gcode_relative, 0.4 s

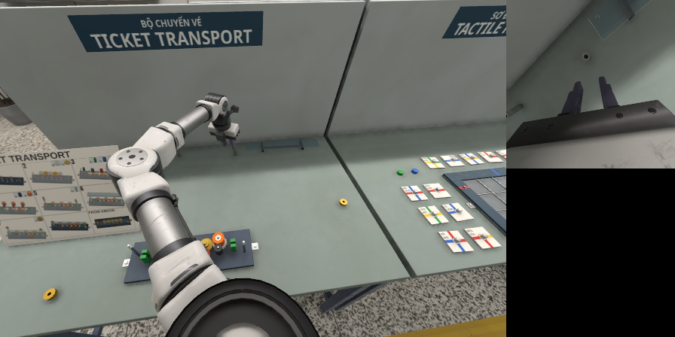R 925 10 925, 22 -12 -97, -46 -89 1, 31. Base. Camera 250 -10 1471, 69 -9 -72, -12 -99 0

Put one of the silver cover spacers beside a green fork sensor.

G91 G1 X37.3 Y-20.3 Z-9.7 A-0.6 B-0.9 C-2.0 S30.9
